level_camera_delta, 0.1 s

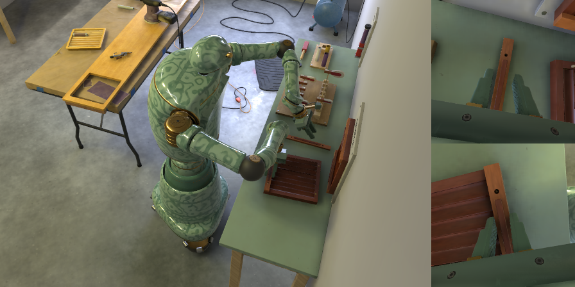R 238 1325 950, -8 93 -37, -97 1 24, 21. L 452 1293 1155, 55 81 -22, -36 -1 -93, 30. Camera 1361, 0 76 65, 100 0 0

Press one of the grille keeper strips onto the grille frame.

R499507499500500500491 L500500500500500500500
